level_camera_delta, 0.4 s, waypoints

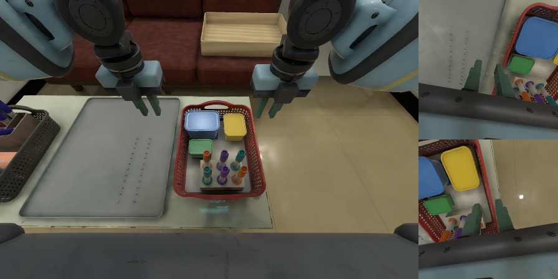R 149 285 247, 1 100 -1, 100 -1 1, 26. L -155 282 252, 0 100 1, 100 0 1, 24. Base. Head 0 60. Camera 468, 0 87 50, 100 0 0

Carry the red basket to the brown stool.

R500500500500500500499 L500500500 B502479500 E500500
